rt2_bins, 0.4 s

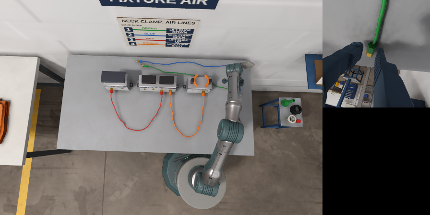R 506 -435 28, -38 -32 -87, 70 -72 -5, 28. Base. Camera 365 172 1310, 16 -6 -99, -33 -94 0

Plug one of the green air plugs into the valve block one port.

0 125 126 122 128 128 128 176 128 128 128
